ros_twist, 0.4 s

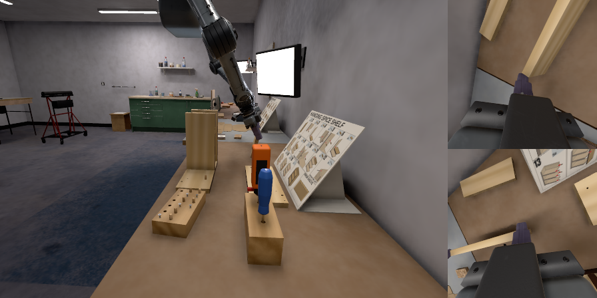R 372 -107 980, 44 10 -89, -28 -93 -24, 0. L 400 161 978, 41 -20 -89, -91 -14 -39, 0. Base. Camera 236 -1186 1227, -3 96 -28, 100 4 2

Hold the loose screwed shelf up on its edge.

right_twist: {linear: {x: -0.039, y: 0.005, z: 0.002}, angular: {x: 0.00, y: 0.00, z: 0.00}}
right_gripper: {position: 0.000}
left_twist: {linear: {x: -0.038, y: 0.004, z: 0.000}, angular: {x: 0.00, y: 0.00, z: 0.00}}
left_gripper: {position: 0.000}
cmd_vel: {linear: {x: 0.000, y: 0.000}, angular: {z: 0.000}}
